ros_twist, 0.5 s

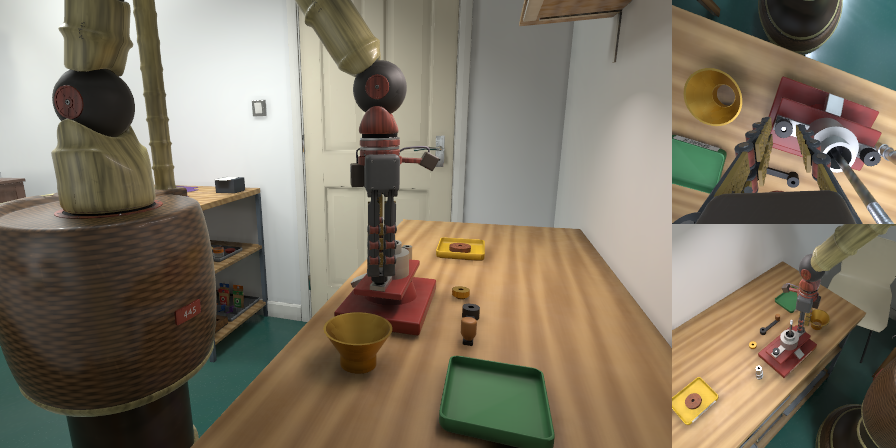R 531 120 120, 0 0 -100, -45 90 0, 34. Base. Camera 755 -520 346, -42 88 -23, 91 42 -3

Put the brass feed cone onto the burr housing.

twist: {linear: {x: -0.002, y: -0.001, z: 0.211}, angular: {x: 0.00, y: 0.00, z: 0.00}}
gripper: {position: 0.034}
cmd_vel: {linear: {x: 0.000, y: 0.000}, angular: {z: 0.000}}
